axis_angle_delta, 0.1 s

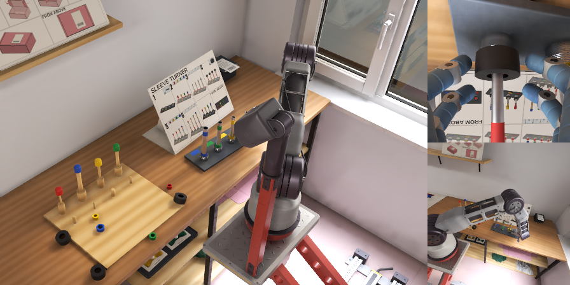R 701 -487 60, 70 11 -71, -16 99 -1, 54, tips 18 -35 146, 18 35 147, -18 35 146, -18 -35 146. Base. Camera -217 962 1425, 45 -61 -65, -77 -64 6

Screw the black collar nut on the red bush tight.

position: 0.5 0.0 0.3; rotation: 0.00 0.00 1.00 3.5; gripper: 5.4; thumb: 0.0 0.1 0.0; index: 0.0 0.0 0.0; middle: 0.0 0.0 0.0; ring: 0.0 0.0 0.0
base: 0.0 0.0 0.0
